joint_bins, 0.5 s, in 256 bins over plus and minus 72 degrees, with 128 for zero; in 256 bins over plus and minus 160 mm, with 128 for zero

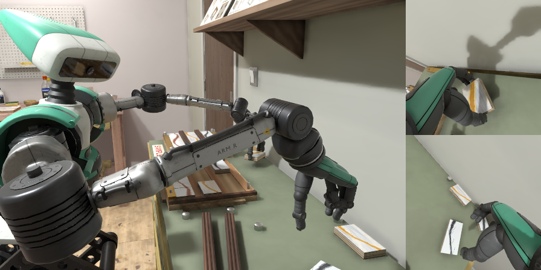R joints 109 80 -85 92 95 -68 -4, 551 -417 171, 0 1 -100, 96 28 0, 65, tips 15 7 124, 24 87 125, 6 87 125, -10 41 66, -21 39 60. L joints 107 33 -103 66 63 -76 82, 699 263 65, 0 0 -100, -73 -68 0, 70, tips 15 -5 125, 23 -89 126, 6 -89 125, -10 -40 62, -21 -40 55. Torso joints 203. Base. Camera 242 -888 463, 20 95 -25, 98 -22 -2

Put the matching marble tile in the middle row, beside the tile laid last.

128 128 128 128 128 128 128 173 128 128 128 128 128 128 128 128 128 128 128 128 128 128 128 134 132 134 152 133 138 101 145 128 130 129 129 127 128 128 126 128 128 127 125 127 128 126 128 128 128 128
